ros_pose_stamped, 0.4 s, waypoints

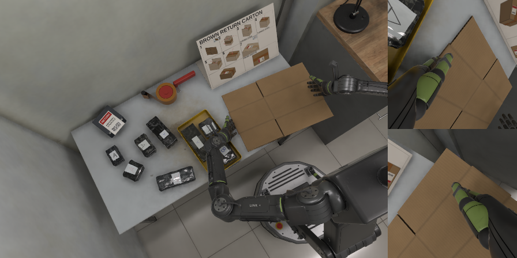R 481 -121 137, 31 78 -54, 32 -62 -71, 26, tips 55 104 74, 26 140 101, 4 150 106, -18 145 97, -39 121 88. L 480 203 108, -2 -100 -7, -45 -5 89, 30, tips 55 -104 74, 26 -144 97, 4 -154 102, -17 -144 99, -39 -121 88. Base. Camera 152 531 1482, 28 -7 -96, -44 -89 -6
right_pose: {position: {x: 0.4810, y: -0.1208, z: 0.1373}, orientation: {x: -0.874, y: -0.079, z: -0.217, w: 0.429}}
right_gripper: {position: 0.0265}
right_thumb: {thumb_x: 0.0553, thumb_y: 0.1036, thumb_z: 0.0745}
right_index: {index_x: 0.0261, index_y: 0.1399, index_z: 0.1014}
right_middle: {middle_x: 0.0042, middle_y: 0.1504, middle_z: 0.1059}
right_ring: {ring_x: -0.0176, ring_y: 0.1450, ring_z: 0.0972}
right_little: {little_x: -0.0394, little_y: 0.1207, little_z: 0.0881}
left_pose: {position: {x: 0.4795, y: 0.2033, z: 0.1078}, orientation: {x: 0.709, y: -0.176, z: 0.152, w: 0.665}}
left_gripper: {position: 0.0295}
left_thumb: {thumb_x: 0.0553, thumb_y: -0.1040, thumb_z: 0.0743}
left_index: {index_x: 0.0262, index_y: -0.1435, index_z: 0.0969}
left_middle: {middle_x: 0.0036, middle_y: -0.1536, middle_z: 0.1022}
left_ring: {ring_x: -0.0172, ring_y: -0.1439, ring_z: 0.0986}
left_little: {little_x: -0.0394, little_y: -0.1207, little_z: 0.0881}
base: {forward: 0.0000, left: 0.0000, turn_left: 0.000}

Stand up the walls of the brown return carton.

right_pose: {position: {x: 0.4717, y: -0.2143, z: 0.1564}, orientation: {x: -0.789, y: -0.100, z: -0.180, w: 0.579}}
right_gripper: {position: 0.0268}
right_thumb: {thumb_x: 0.0552, thumb_y: 0.1037, thumb_z: 0.0745}
right_index: {index_x: 0.0263, index_y: 0.1425, index_z: 0.0975}
right_middle: {middle_x: 0.0040, middle_y: 0.1526, middle_z: 0.1023}
right_ring: {ring_x: -0.0176, ring_y: 0.1451, ring_z: 0.0971}
right_little: {little_x: -0.0400, little_y: 0.1230, little_z: 0.0851}
left_pose: {position: {x: 0.4815, y: 0.1812, z: 0.0986}, orientation: {x: 0.818, y: -0.143, z: 0.177, w: 0.529}}
left_gripper: {position: 0.0305}
left_thumb: {thumb_x: 0.0556, thumb_y: -0.1037, thumb_z: 0.0740}
left_index: {index_x: 0.0262, index_y: -0.1436, index_z: 0.0968}
left_middle: {middle_x: 0.0012, middle_y: -0.1564, middle_z: 0.0983}
left_ring: {ring_x: -0.0192, ring_y: -0.1508, ring_z: 0.0895}
left_little: {little_x: -0.0397, little_y: -0.1222, little_z: 0.0858}
base: {forward: 0.0001, left: -0.0001, turn_left: 0.001}
